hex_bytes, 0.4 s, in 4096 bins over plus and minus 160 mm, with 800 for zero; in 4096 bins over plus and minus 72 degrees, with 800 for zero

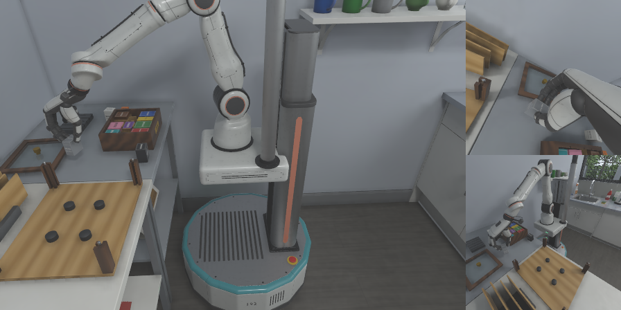R -591 552 958, 0 100 0, -98 0 22, 28, tips 22 43 176, 33 92 178, 9 91 177, -14 57 86, -30 57 77. Base. Camera 1441, -1 55 83, 100 1 0

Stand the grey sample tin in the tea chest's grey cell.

2DE7055C8805809BA5E848008008008008008008008008008068087D97FA80B7DF800800800
